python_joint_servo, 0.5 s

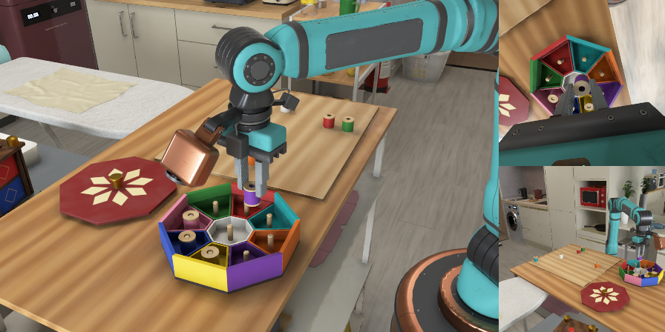R joints -43 8 84 0 88 -31, 558 462 119, 0 -1 -100, -96 27 0, 29. Base. Camera 288 1107 579, 34 -79 -52, -93 -38 -2
arm.servo_j([-0.752, 0.140, 1.471, -0.008, 1.534, -0.542])
arm.gripper.move(0.029)
base.move(0.000, 0.000, 0.000)

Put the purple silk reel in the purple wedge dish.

arm.servo_j([-0.854, 0.219, 1.393, 0.000, 1.530, -0.440])
arm.gripper.move(0.000)
